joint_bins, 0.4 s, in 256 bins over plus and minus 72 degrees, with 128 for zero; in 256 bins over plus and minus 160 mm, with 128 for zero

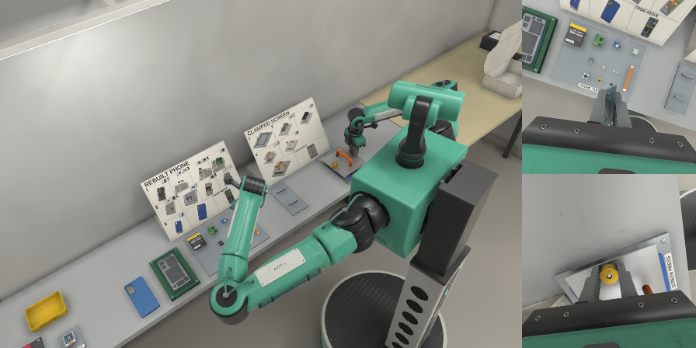R joints 62 69 -82 117 -108 78 161, 467 -355 46, 0 0 -100, -93 37 0, 27. L joints 65 74 -59 134 -111 86 -123, 485 330 235, 41 0 -91, -1 -100 0, 11. Torso joints 650. Base. Camera -288 865 1357, 54 -45 -71, -71 -70 -9

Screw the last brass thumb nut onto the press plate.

129 127 127 128 128 128 77 97 128 128 128 128 128 128 128 23 128 128 128 128
